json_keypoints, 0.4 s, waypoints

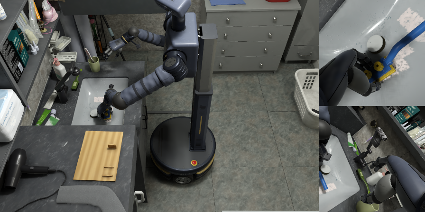R 482 -159 1018, 49 9 -87, 65 63 43, 72, tips 15 3 124, 24 90 125, 6 90 125, -10 40 66, -21 39 60. L 524 83 722, -21 3 -98, -98 -4 21, 42, tips 16 -18 124, 21 -75 125, 4 -75 124, -13 -74 122, -28 -72 110. Base. Camera 88 1351 2323, 4 -64 -77, -100 -2 -3
{"right": {"points": [423.1, -170.0, 1122.4, 452.3, -188.3, 998.5, 512.1, -130.4, 1038.5], "thumb": [14.9, 3.1, 124.4], "index": [23.6, 90.3, 125.3], "middle": [6.1, 90.5, 125.3], "ring": [-9.7, 40.0, 66.1], "little": [-21.0, 38.9, 59.6]}, "left": {"points": [549.4, 79.8, 839.0, 493.7, 81.7, 728.3, 554.0, 84.3, 715.2], "thumb": [16.3, -18.2, 124.2], "index": [20.6, -75.1, 125.1], "middle": [3.8, -74.9, 124.4], "ring": [-12.5, -74.2, 121.8], "little": [-28.0, -72.4, 109.6]}, "base": [0.0, 0.0, 0.000]}

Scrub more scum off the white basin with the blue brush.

{"right": {"points": [423.7, -171.2, 1122.0, 453.0, -189.2, 998.1, 512.5, -131.6, 1037.9], "thumb": [15.0, 3.1, 124.4], "index": [23.6, 90.7, 125.2], "middle": [6.0, 90.6, 125.3], "ring": [-9.8, 40.0, 66.1], "little": [-20.7, 38.8, 59.7]}, "left": {"points": [547.5, 70.6, 836.5, 497.4, 72.2, 724.9, 543.1, 74.1, 714.3], "thumb": [15.3, -53.2, 113.2], "index": [20.1, -55.2, 121.1], "middle": [4.3, -65.5, 121.8], "ring": [-11.9, -68.3, 120.8], "little": [-28.0, -72.2, 109.6]}, "base": [0.1, 0.0, 0.000]}
